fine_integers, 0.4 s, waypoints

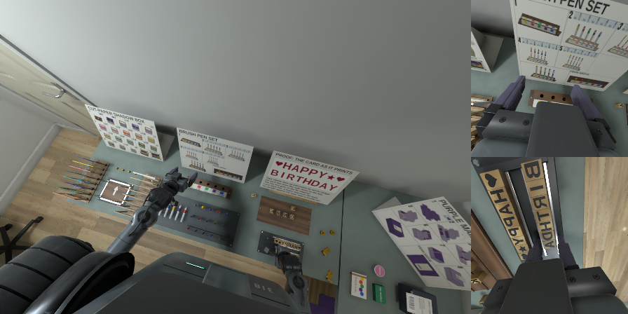R 54 -265 29, -1 1 -100, -100 0 1, 33. L 312 300 229, 67 0 -74, 0 -100 0, 94. Base. Camera 210 14 1006, 30 8 -95, 26 -97 0
5390,-26487,2900,-22182,22209,156,3311,31188,30028,22887,29311,-17,11302,9400,0,0,0

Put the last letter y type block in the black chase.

5694,-26238,4958,-22428,21960,155,3311,31181,30030,22891,29311,-16,11301,9400,-5,0,0
